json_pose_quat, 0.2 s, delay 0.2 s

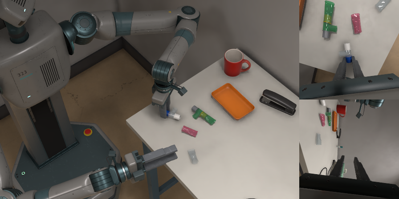R 682 199 187, 26 96 0, 1 0 100, 38. L 433 356 16, 0 0 -100, 46 -89 0, 21. Camera 1368 -323 1628, -51 33 -80, 61 79 -6
{"right": {"position": [0.682, 0.199, 0.187], "rotation": [0.092, 0.095, 0.702, 0.700], "gripper": 0.038}, "left": {"position": [0.433, 0.356, 0.016], "rotation": [0.001, 0.971, 0.238, -0.001], "gripper": 0.021}}

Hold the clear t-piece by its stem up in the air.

{"left": {"position": [0.444, 0.352, 0.072], "rotation": [0.001, 0.959, 0.284, -0.001], "gripper": 0.000}}
